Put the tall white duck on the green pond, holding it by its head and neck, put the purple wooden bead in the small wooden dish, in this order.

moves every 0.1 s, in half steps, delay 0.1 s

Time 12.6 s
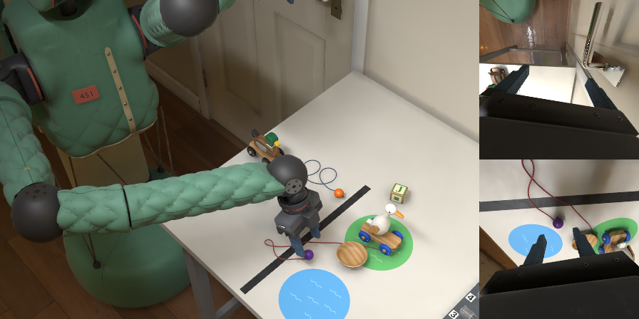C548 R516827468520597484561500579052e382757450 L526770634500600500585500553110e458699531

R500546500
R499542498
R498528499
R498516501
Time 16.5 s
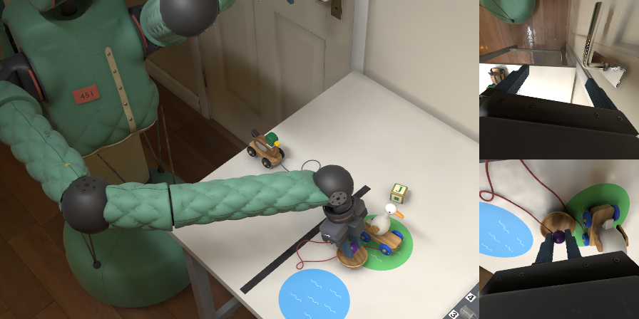C548 R541831466523597489564493577023e402767461 L526770634500600500585500552110e457699531

R498516501
R497510503
R496504501e510512506
Re508508506
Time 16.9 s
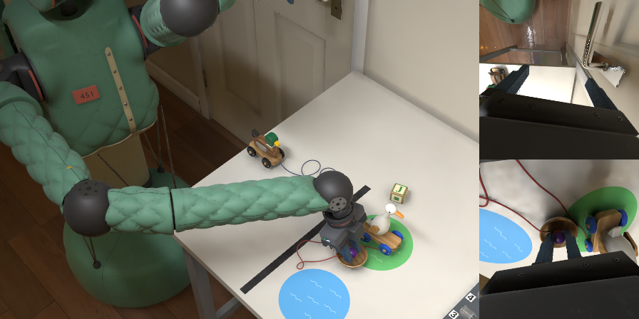C548 R541835466523597489564493577023e402768461 L526770633500600500585500552110e457698531

hold
hold
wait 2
R499498502
hold
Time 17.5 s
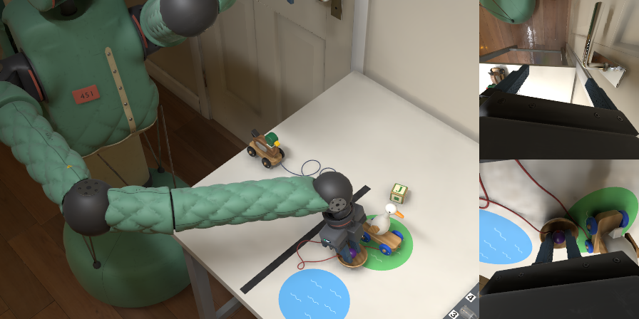C548 R541835466523597489564493577023e402768461 L526770633500600500585500553110e457698531

hold
hold
R498496501500500500510
R498496501500500500507
hold
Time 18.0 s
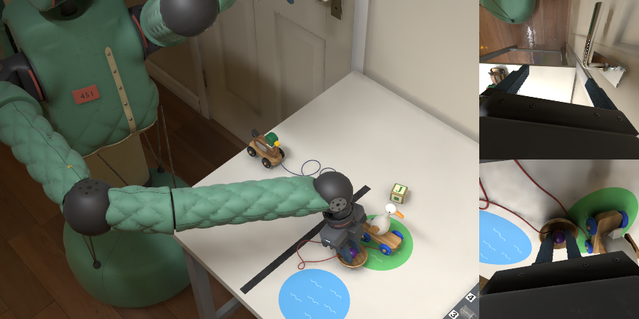C548 R541836466523597489564493577032e403768461 L526770633500600500585500553110e457698531

R496496501500500500496
hold
hold
R496486501
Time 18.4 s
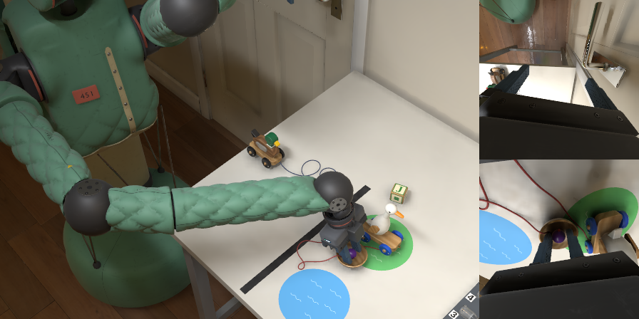C548 R541836466523597489564493577028e403768461 L526770633500600500585500553110e457698531

R494470502
R485448506
R473428514
R460420519
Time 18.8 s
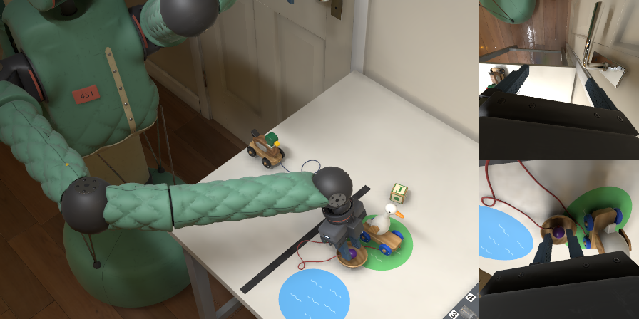C548 R539828467523597489564494577028e400763460 L526770633500600500585500552110e457698531

R448424522
R448436522
R460452519
R475472513
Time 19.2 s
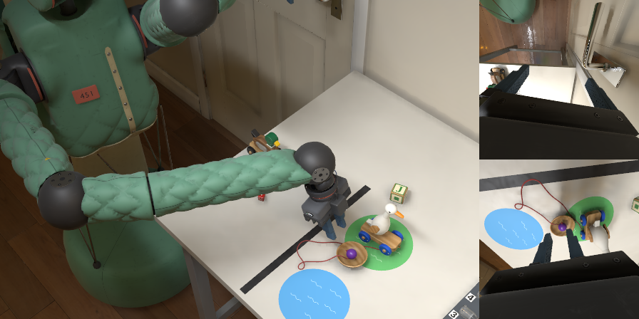C548 R529814472523597489564493577028e391754456 L526770634500600500585500553110e458699531

hold
hold
R496498501
hold
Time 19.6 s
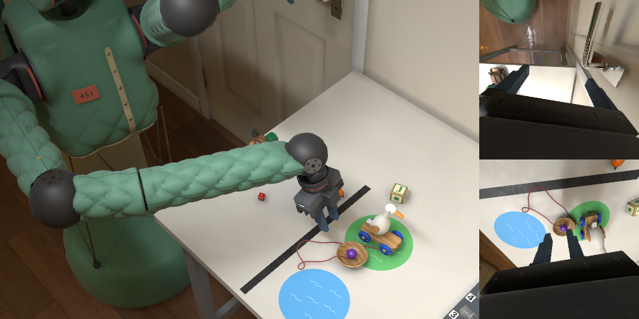C548 R528812473523597489564494577028e391753456 L526770633500600500585500553110e458699531

hold
hold
R498496501
hold
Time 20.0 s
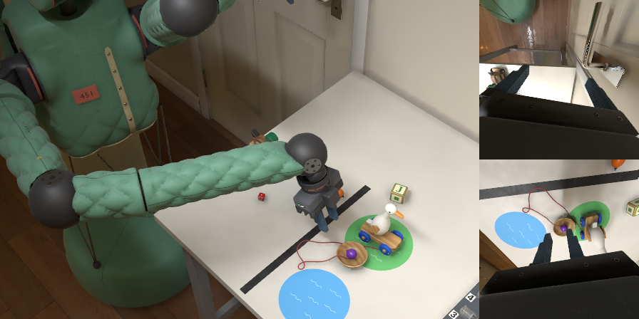C548 R527812473523597489564493577028e390753456 L526770633500600500585500552110e458699531

hold
hold
hold
hold
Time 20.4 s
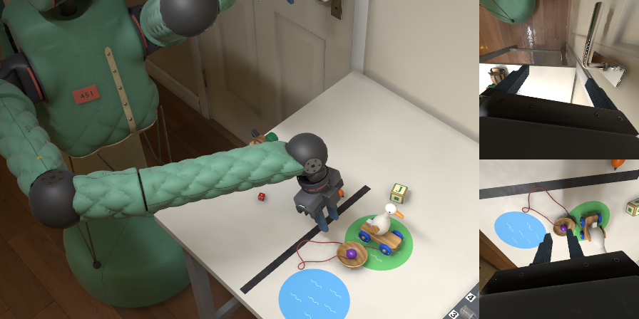C548 R527812473523597489564494577028e390753456 L526770634500600500585500553110e458699531

hold
hold
hold
hold
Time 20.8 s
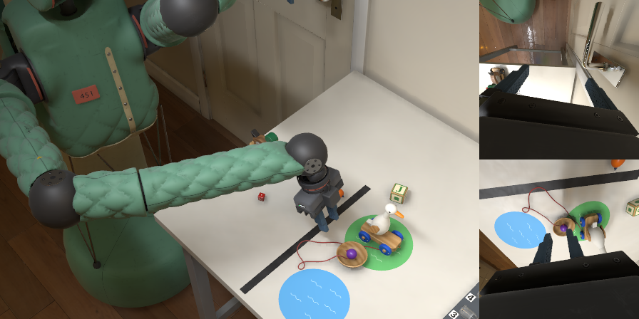C548 R527812473523597489564493577028e390753456 L526770634500600500585500553110e458699531

done
